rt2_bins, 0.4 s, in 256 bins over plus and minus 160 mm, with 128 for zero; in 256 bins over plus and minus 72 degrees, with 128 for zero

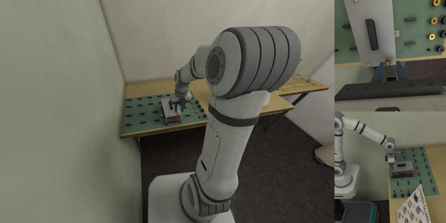R 486 18 964, 0 1 -100, 9 -100 -1, 31. Camera 3 142 1456, 70 -7 -72, -10 -99 0

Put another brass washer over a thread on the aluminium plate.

0 153 72 130 128 128 128 183
